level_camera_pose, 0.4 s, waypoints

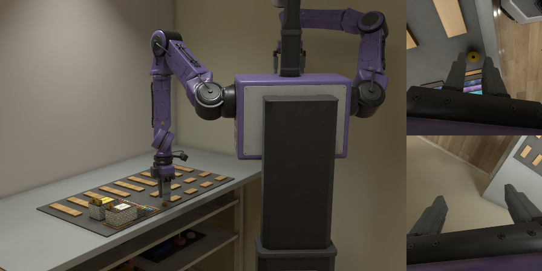R 337 216 1935, 0 100 0, -100 0 -1, 94. L -148 630 1663, 0 100 0, 44 0 -90, 28. Base. Camera 678, 0 24 97, 100 1 0
R584554734500600500400500499094 L463657666500600500544500410028 B500500500

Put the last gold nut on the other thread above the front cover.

L463662666500600500544500410028
